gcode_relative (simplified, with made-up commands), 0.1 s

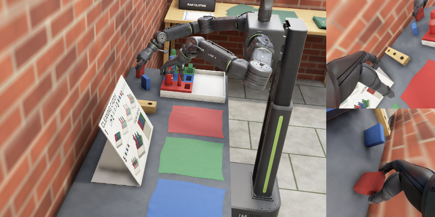R 692 -141 69, 45 -13 -88, 28 96 0, 70, tips 12 -1 105, 20 82 106, 6 82 105, -8 34 55, -18 32 50. L 450 347 252, 0 0 -100, -97 24 0, 81, tips 12 8 104, 20 -86 105, 5 -86 106, -9 -34 56, -18 -33 50. Base. Camera 292 1920 996, 11 -86 -50, -99 -15 4

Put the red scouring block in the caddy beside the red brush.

T1 G91 G1 X0.0 Y0.0 Z0.0 A0.0 B0.0 C0.0 S63.2
T1 M100 (thumb) 0.0 1.6 0.0
T1 M100 (index) 0.0 -1.2 0.4
T1 M100 (middle) 0.0 -1.5 0.0
T2 G91 G1 X0.0 Y0.0 Z0.0 A0.0 B0.0 C0.0 S80.5
